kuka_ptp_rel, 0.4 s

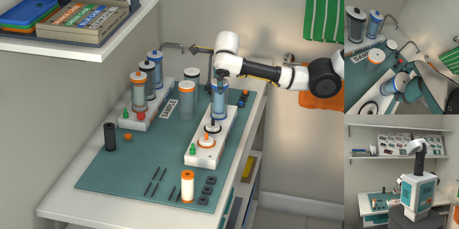R joints 34 12 70 -28 -103 83, 507 -435 983, 0 0 -100, -11 -99 0, 51, tips 12 14 124, 25 79 125, 7 80 126, -10 43 56, -22 42 51. Torso joints 456. Base. Camera 745 1261 1889, -4 -86 -51, -100 5 -1

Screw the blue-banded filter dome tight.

PTP_REL {A1 -3.33, A2 0.86, A3 5.23, A4 1.67, A5 3.71, A6 -7.77}
GRIP(68.3)
SET_thumb({thumb_x -3.7, thumb_y -22.0, thumb_z 0.7})
SET_index({index_x 0.9, index_y 16.0, index_z 0.2})
SET_middle({middle_x 0.2, middle_y 17.0, middle_z 0.8})
SET_ring({ring_x 0.4, ring_y -0.1, ring_z 2.4})
SET_little({little_x -0.6, little_y -0.6, little_z 1.7})
